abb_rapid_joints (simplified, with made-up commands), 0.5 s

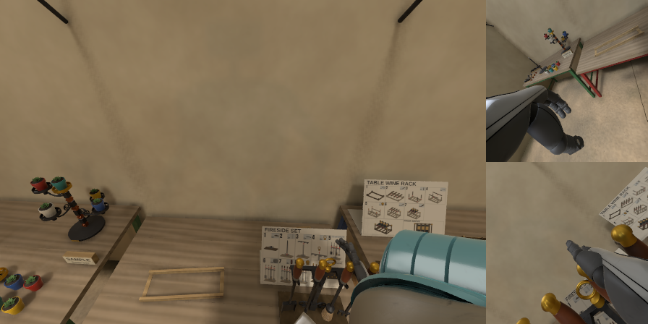R joints -33 40 -20 50 56 72 98, 181 -538 1064, 94 35 -1, 35 -94 0, 25, tips 60 101 75, 26 138 102, 4 143 111. L joints -63 33 12 104 48 -8 -13, 95 420 983, 0 0 -100, -100 0 0, 49, tips 15 -15 124, 21 -79 126, 4 -79 125. Torso joints 627. Base. Head -41 33. Camera 79 -58 1705, 64 -55 -54, -65 -76 0
T_ROB_R: MoveAbsJ [-32.5,39.9,-19.7,49.5,56.1,72.5,98.2], v10, fine, tool0;
T_ROB_R: g_MoveTo 24.5;
T_ROB_R: Set_thumb [60.2,100.9,75.5];
T_ROB_R: Set_index [26.0,137.8,102.0];
T_ROB_R: Set_middle [4.4,143.1,111.0];
T_ROB_L: MoveAbsJ [-63.2,33.1,11.8,104.2,48.2,-8.0,-13.2], v10, fine, tool0;
T_ROB_L: g_MoveTo 49.5;
T_ROB_L: Set_thumb [15.2,-14.7,124.2];
T_ROB_L: Set_index [21.0,-79.1,125.6];
T_ROB_L: Set_middle [4.2,-79.2,125.4];
Set_torso [626.7];
Set_base [0.0,0.0,0.0];
Set_head [-40.5,32.6];

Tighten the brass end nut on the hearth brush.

T_ROB_R: MoveAbsJ [-32.4,39.9,-19.7,49.4,56.0,72.5,98.3], v10, fine, tool0;
T_ROB_R: g_MoveTo 0.0;
T_ROB_R: Set_thumb [53.2,80.6,94.1];
T_ROB_R: Set_index [21.1,42.6,86.9];
T_ROB_R: Set_middle [5.4,53.4,109.8];
T_ROB_L: MoveAbsJ [-63.2,33.2,11.7,104.2,48.3,-7.9,-13.2], v10, fine, tool0;
T_ROB_L: Set_thumb [15.3,-14.2,124.2];
T_ROB_L: Set_index [21.0,-79.2,125.5];
T_ROB_L: Set_middle [4.2,-79.3,125.3];
Set_base [-0.2,0.0,0.0];
